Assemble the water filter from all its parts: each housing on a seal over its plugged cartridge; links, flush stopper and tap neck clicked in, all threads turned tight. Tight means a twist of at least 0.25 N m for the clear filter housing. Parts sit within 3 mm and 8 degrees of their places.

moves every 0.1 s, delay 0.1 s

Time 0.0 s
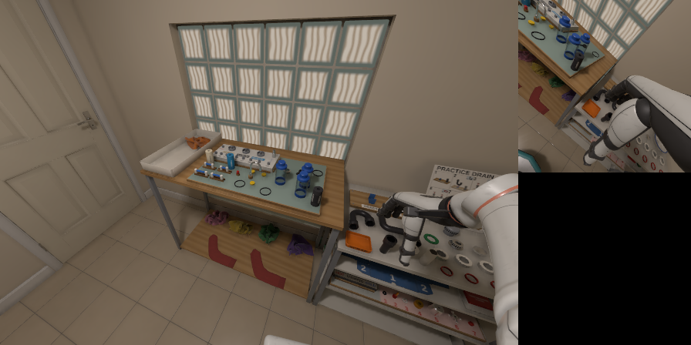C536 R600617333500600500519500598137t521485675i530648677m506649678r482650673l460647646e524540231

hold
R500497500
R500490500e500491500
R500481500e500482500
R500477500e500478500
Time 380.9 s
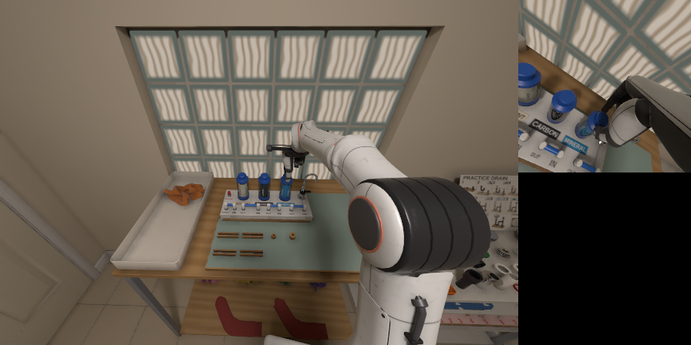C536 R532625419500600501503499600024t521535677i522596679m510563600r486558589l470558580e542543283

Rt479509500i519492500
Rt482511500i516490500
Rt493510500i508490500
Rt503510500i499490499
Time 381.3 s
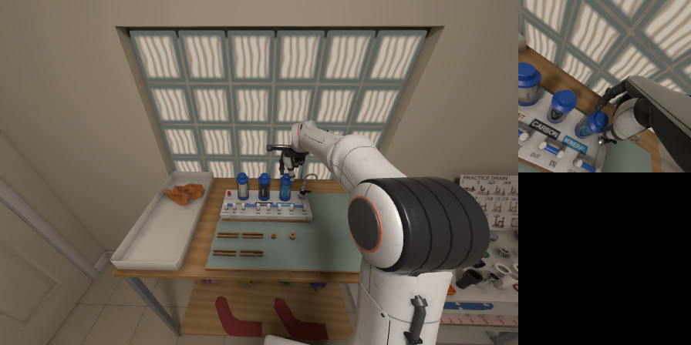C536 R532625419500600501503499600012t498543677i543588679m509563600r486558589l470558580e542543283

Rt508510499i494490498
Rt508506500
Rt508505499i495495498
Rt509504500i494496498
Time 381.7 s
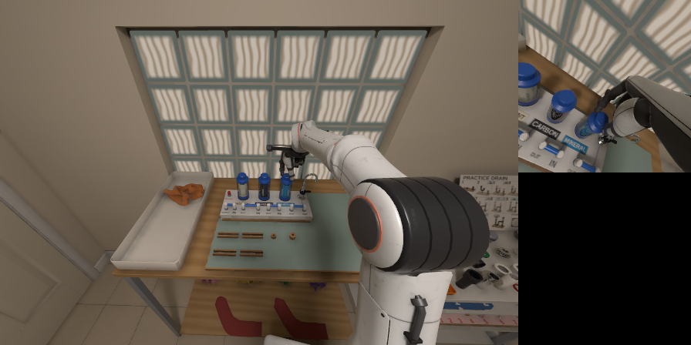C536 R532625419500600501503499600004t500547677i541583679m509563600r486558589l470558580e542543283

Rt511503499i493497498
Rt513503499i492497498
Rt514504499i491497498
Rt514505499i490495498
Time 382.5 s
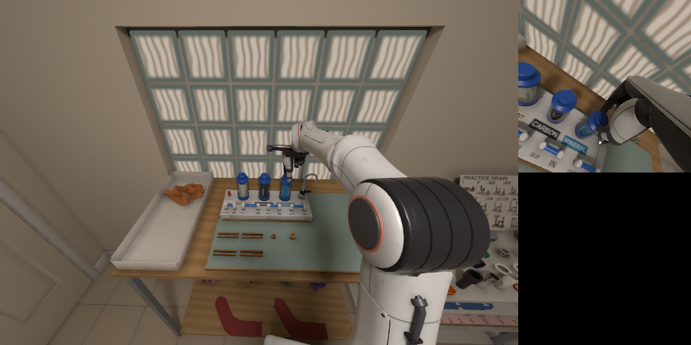C536 R532625419500600501503499600018t517538677i523592679m509563600r486558589l470558580e542543283

Rt504496500i499505500
R501499499t498497500i504503500
Rt488500500i512500500
Rt480506500i518494500
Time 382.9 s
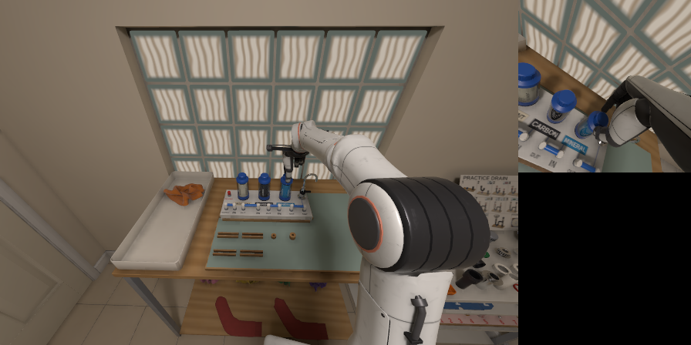C536 R532625419500600501503499600024t519535677i524596679m509563600r486558589l470558580e542543283

Rt480511500i518490500
Rt489511499i511490499
Rt499511500i502490499
Rt506510499i495490498
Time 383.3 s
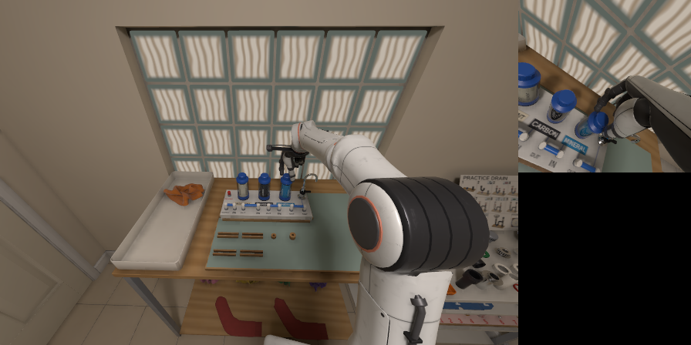C536 R532625419500600501503499600008t498545677i544586679m509563600r486558589l470558580e542543283

Rt508509499i494491498
Rt508506500i495494499
Rt508505500i496495498
hold
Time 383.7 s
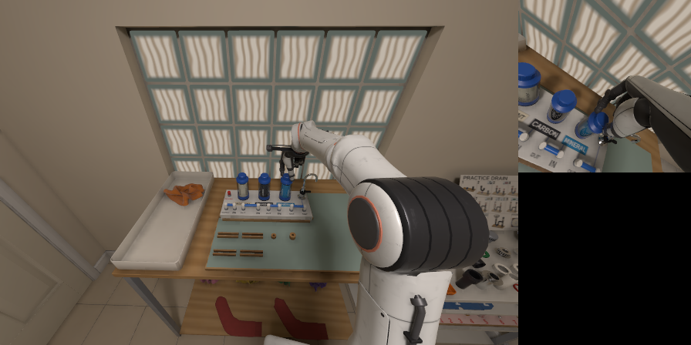C536 R532625419500600501503499600004t500548677i540583679m509563600r486558589l470558580e542543283

Rt509504500i496496498
Rt510504500i496496499
Rt510504500i495496499
Rt511504500i495496498
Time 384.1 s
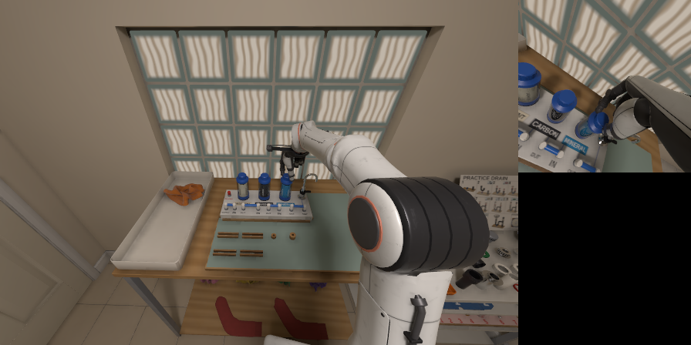C536 R532625419500600501502499600006t501547676i538584679m509563600r486558589l470558580e542543283

hold
Ri496496498
Rt503497500i500504500
Rt502494500i502506500
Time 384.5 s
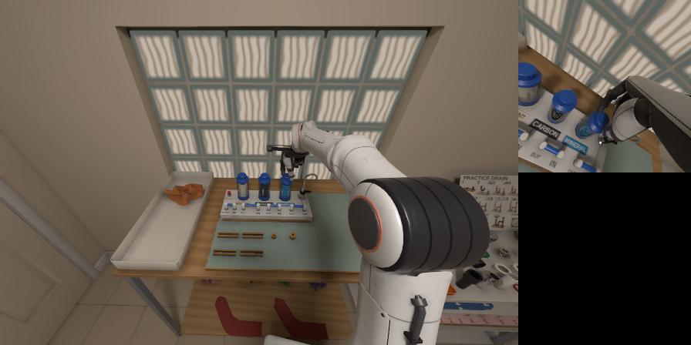C536 R532625419500600501502499600008t502545676i536586678m509563600r486558589l470558580e542543283

Rt501495501i503504500
Rt498499501i504501500
Rt495503500i505497500
Rt495505500i506495500
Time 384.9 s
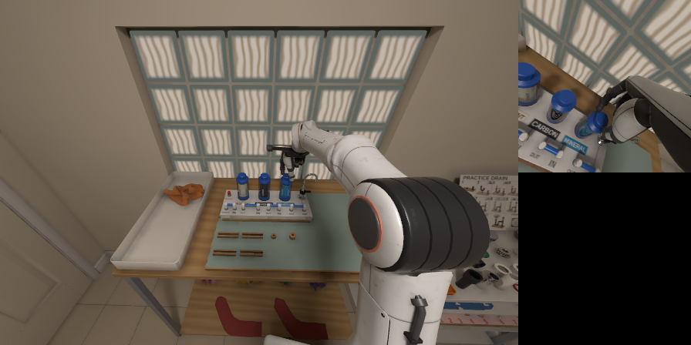C536 R532625419500600501503499600015t502541677i539591678m509563600r486558589l470558580e542543283

Rt496505500i504495500
Rt501506500i500494500
Rt505508500i495492499
Rt508509499i494491498
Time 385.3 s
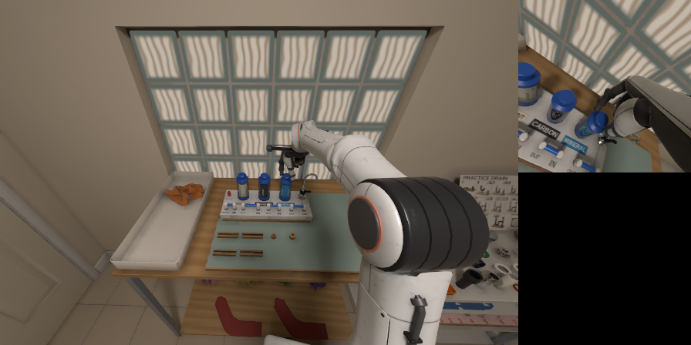C536 R532625419500600501503499600007t497546677i544585679m509563600r486558589l470558580e542543283

Rt508506500i495494498
Rt508505500
hold
Rt508505500
Rt509505500i496495498
hold
Rt509505500
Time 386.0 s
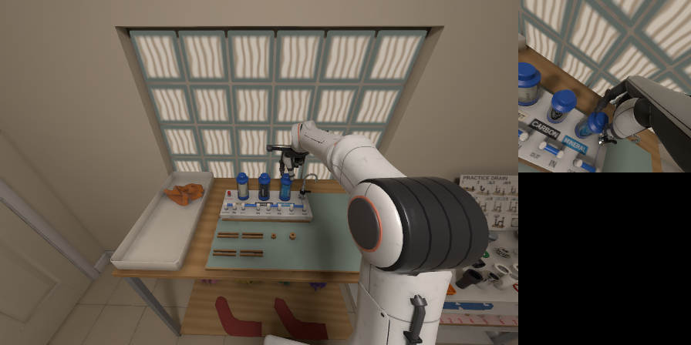C536 R532625419500600501503499600005t500547676i540584678m509563600r486558589l470558580e542543283

Ri496495499
Rt510504501
Rt508505500
Rt504501501i500499499
Rt501496501i503503500
Rt501495501i503505500
Rt504493500i497507500
Rt511492500i490508500
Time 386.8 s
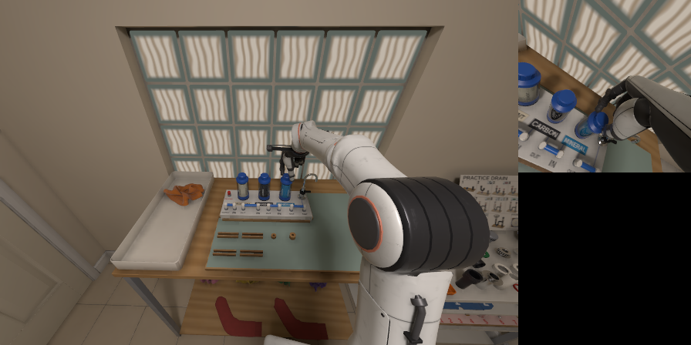C536 R532625419500600501503499600010t501544677i541588679m509563600r486558589l470558580e542543283

Rt517492500i484507500
Rt516494500i485505500
Rt499501500i501500500m500500501
Rt504500499i497501499m499499505r500500503l500498503
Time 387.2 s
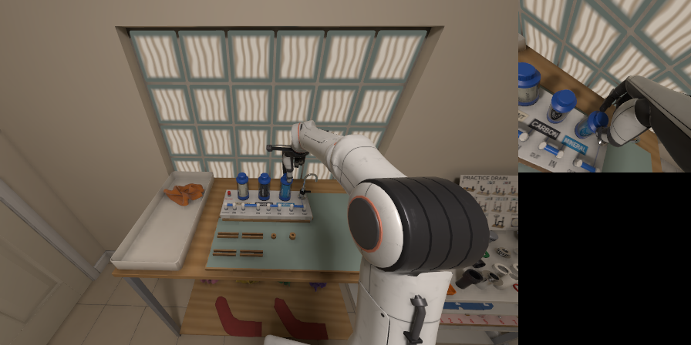C536 R532625419500600501503499600023t517535677i525596679m509563600r486558589l470558580e542543283

Ri497501499m499499506r500498504l501498504
Rt507507499i494499499r500499505l500498504
Rt502505500i497497500
Rt501499500i499496500
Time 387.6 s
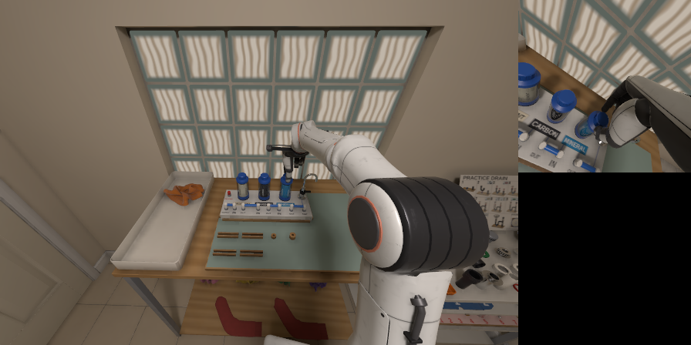C536 R532625419500600501503499600022t520537676i522597678m509561605r486557593l470556584e542543283

Ri500496500
Ri500495500
Ri500495500
Rt500505500i500495499r500500499
Rt501516497i502485495m500500496r500500496l501500497
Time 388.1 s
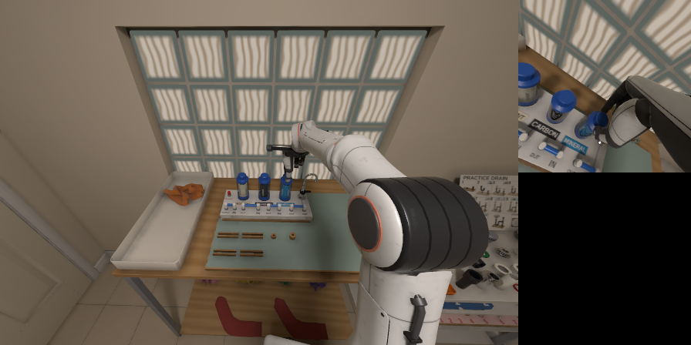C536 R532625419500600501503499600021t521536676i522593679m509561605r486557594l470556585e542543283

Rt502527493i504474491
Rt503529491i505471489m500500495r500500496l501501496
R500499498t503530491i505470489m500500495r500500496l501501496
Rr500500496
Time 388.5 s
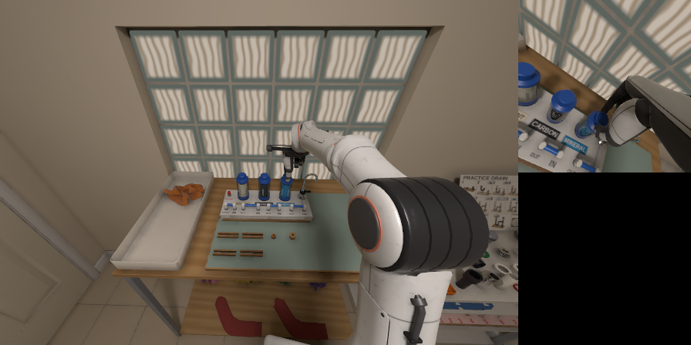C536 R532625419500600501503499600016t522539676i522591678m509562601r486557590l470556581e542543283

Rm500500496r500500496l500501497
Rm500500496r499501496l500501497
hold
R500499498500500501500m500500496r500501496l500501497
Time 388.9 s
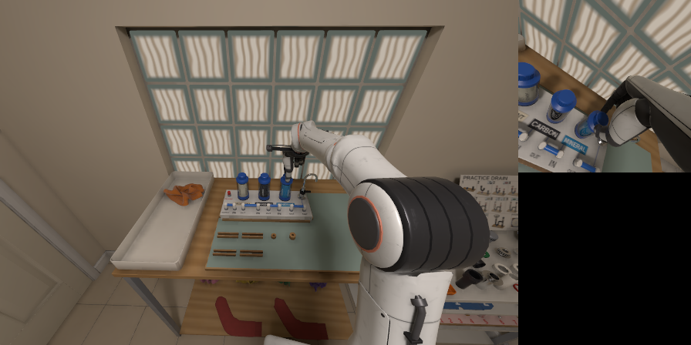C536 R532625419500600501503499600016t522539676i522591678m509562595r486557585l470558577e542543283

R500499498500506501500m500500496r500501496l500501497
R500499498500512500500
R499499498500515499500m500501497r499502498l500501498
R500500498500516500500
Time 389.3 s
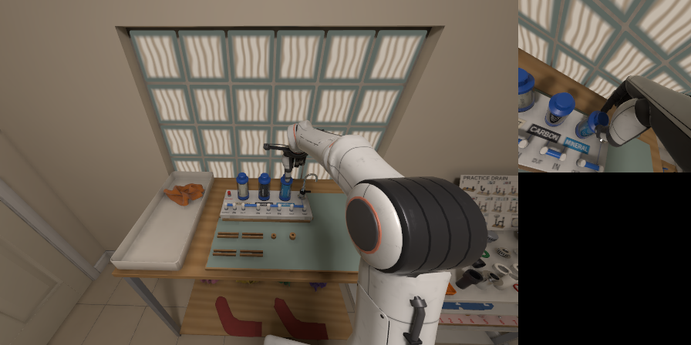C536 R532625419500600501515499599016t519540676i523592678m509562591r486558581l469559573e541543283

R500500498500517500500
R501500498499517499500t510529491m500501499r500502499
R501499498499516499500t513529492i503471490
R502499498499516499500
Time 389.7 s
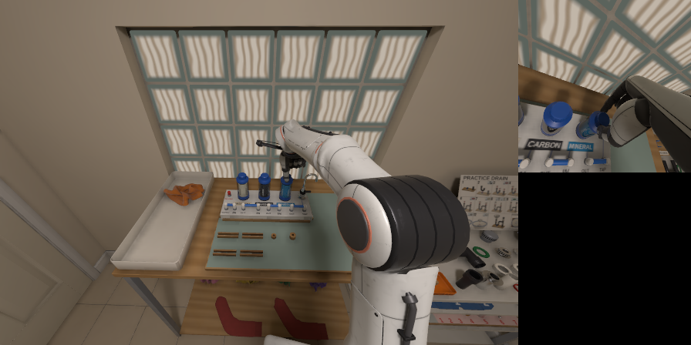C536 R532625419500600502539499592016t514540675i524591678m509563589r486560580l469560573e539544284

R501499498500495500500
Rt516529491
hold
hold
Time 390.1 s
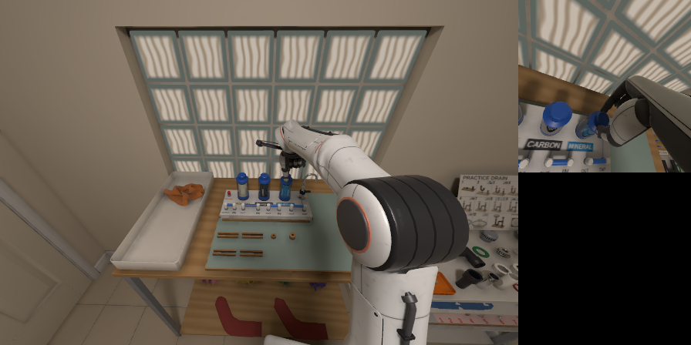C536 R532625419500600502536498593017t516540676i524591678m509564589r486561579l469560572e539544284

hold
R500499499500504500500t514529491
R500499499500506500500
R500499499500506500500t515530491
R500499499500507500500
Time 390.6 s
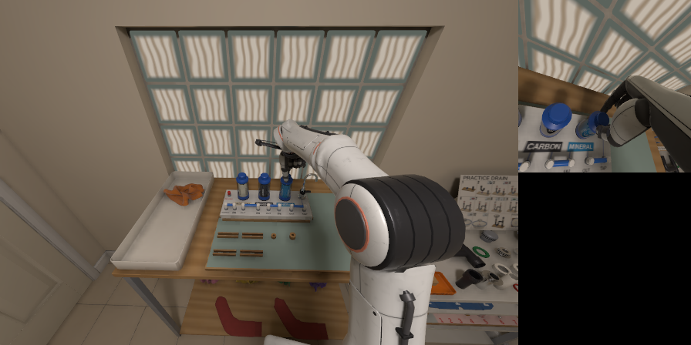C536 R532625419500600502540498592016t516540676i524591678m509564589r486561579l469560572e538544285

R501499499500498500500t517530490i502472490
hold
Rt518530490
hold
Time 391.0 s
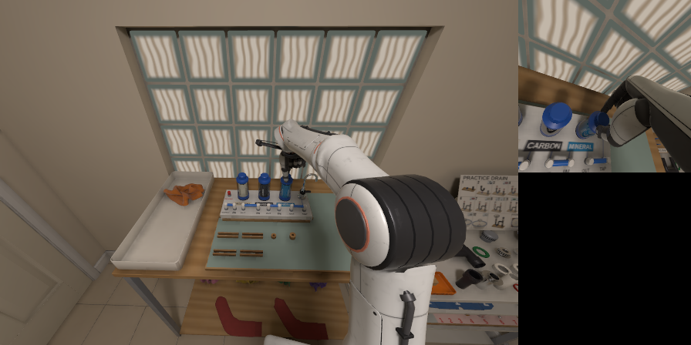C536 R532625419500600501538499593017t516540676i522591678m509564589r486561579l469560572e538544285

hold
Rt510516496i501486496
R501500498t499500500i500499500
R501499498t500499500i500501500
Rt501499500i500502500
R501498498t501498500i500502500
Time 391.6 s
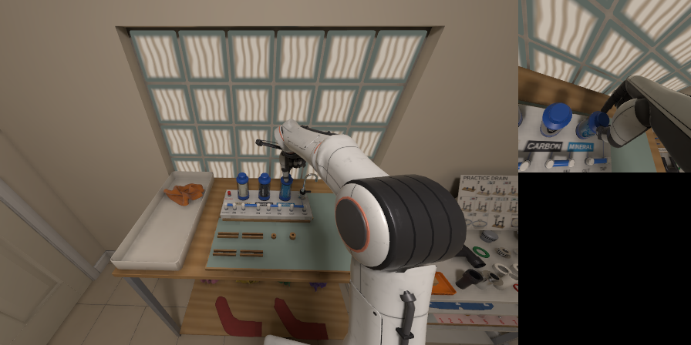C536 R532625419500600502539498592020t515538676i522593678m509564589r486561579l469560572e539544284

Rt501498500i500502500
Rt503493500i500507500m500499506r500498505l501497503
Rt504495501i499507500m500499508l500498504
Rt504496501i499505500m500499508r500498510l501497508
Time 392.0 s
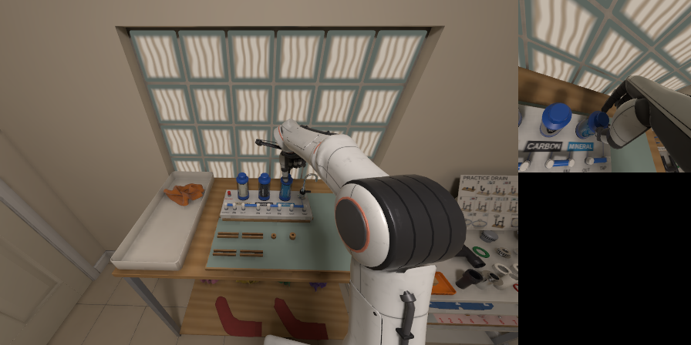C536 R532624419500600502539498592026t517533676i522598678m509563592r486559582l469558574e538544284

Rm500500509r500498507
R501497499t502500500m500500508r500500505l501499503
R501485499m500498505r500500503l500500502
R503474496m500500503r500500503l500500502
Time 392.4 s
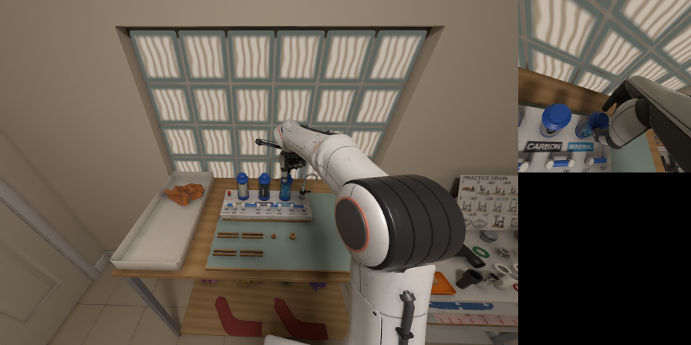C536 R532624419500600501539499592030t521531677i522601678m509562603r486558590l469556581e538544284

R511473482m500500502
R521478466r500499502l501500502
R528484457l501500502
R530489454499500500500
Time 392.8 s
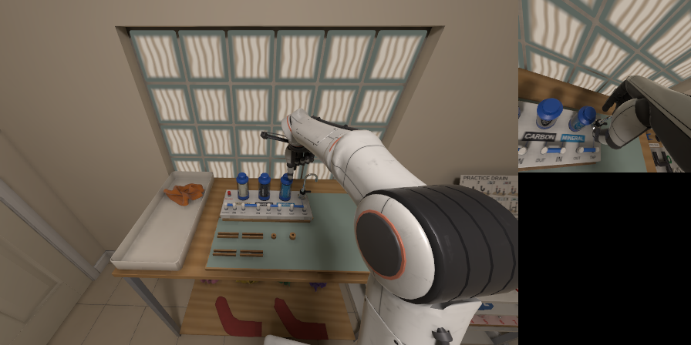C536 R538613409500600502539498592029t521531677i522601678m509562605r486557593l470556583e540541276

R530493454
R528493455
R523494463498500500500
R517496474
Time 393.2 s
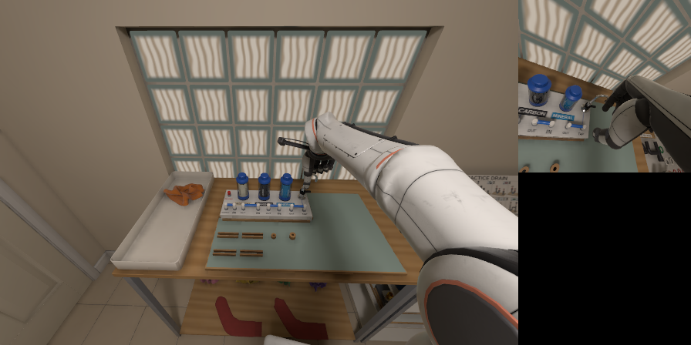C536 R550610390500600502539498592029t521531677i522601678m509562605r486557593l470556584e543537256

R509499487
hold
hold
hold
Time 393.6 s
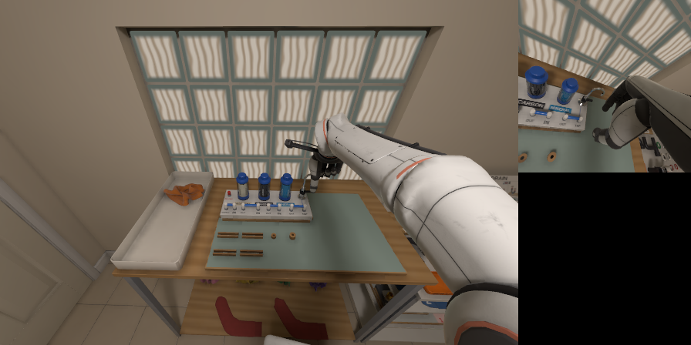C536 R553609385500600501539499592029t521531677i522601678m509562605r486557593l470556584e544536249

hold
hold
hold
hold
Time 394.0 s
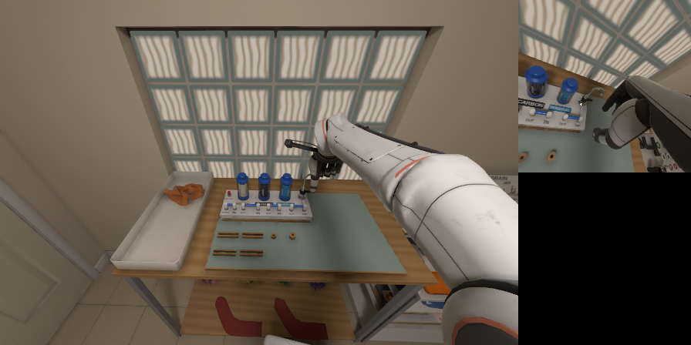C536 R553609385500600500539500592029t521531677i522601678m509562605r486557593l470556584e544536250

hold
hold
hold
hold
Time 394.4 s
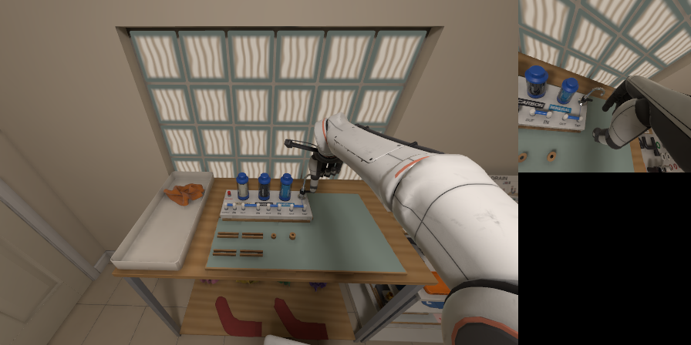C536 R553610385500600500539500592029t521531677i522601678m509562605r486557593l470556584e544536250

done
